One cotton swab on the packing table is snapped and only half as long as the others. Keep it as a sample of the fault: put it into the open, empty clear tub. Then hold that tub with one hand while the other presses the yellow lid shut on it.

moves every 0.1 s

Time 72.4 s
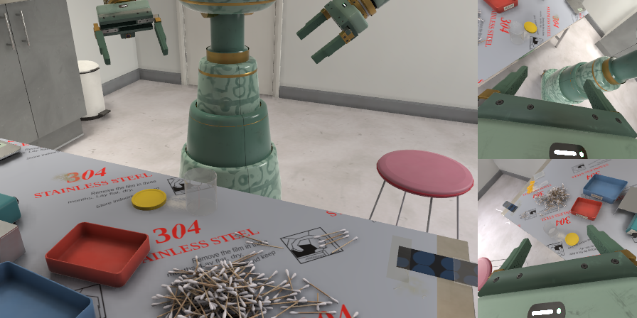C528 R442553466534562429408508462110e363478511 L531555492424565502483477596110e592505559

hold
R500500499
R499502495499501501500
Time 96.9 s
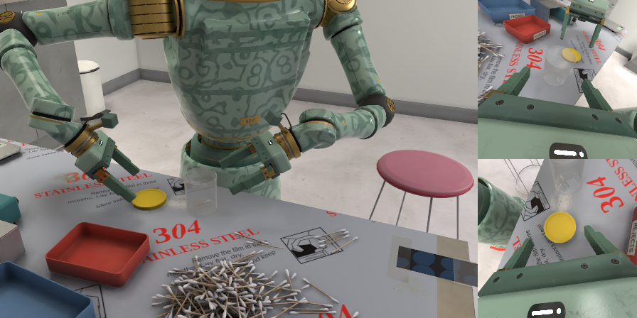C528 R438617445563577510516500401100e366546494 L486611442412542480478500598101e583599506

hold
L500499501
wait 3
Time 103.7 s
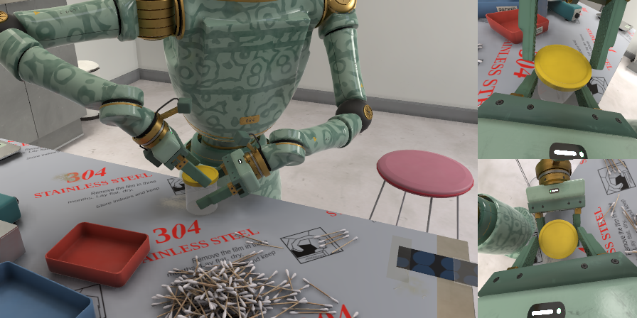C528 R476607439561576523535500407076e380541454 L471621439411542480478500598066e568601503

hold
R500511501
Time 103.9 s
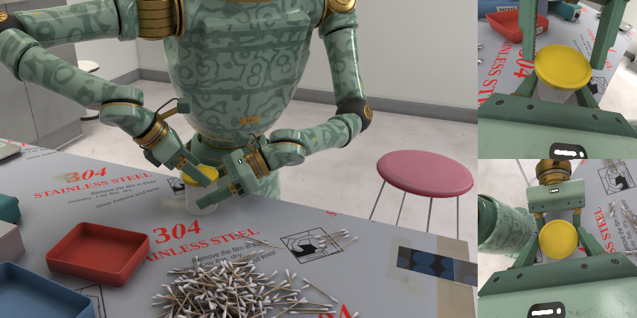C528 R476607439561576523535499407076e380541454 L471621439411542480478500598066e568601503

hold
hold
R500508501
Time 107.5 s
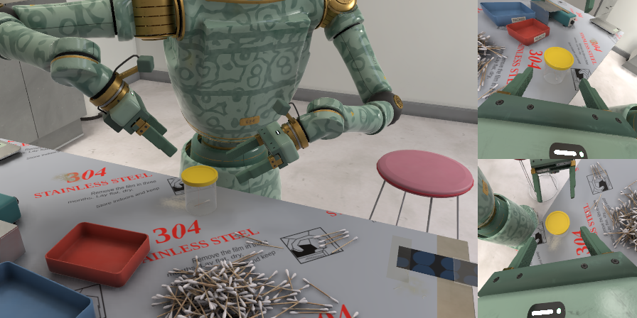C528 R461586434560576522536499407086e372539468 L490607444412542480478500598091e587597506

done
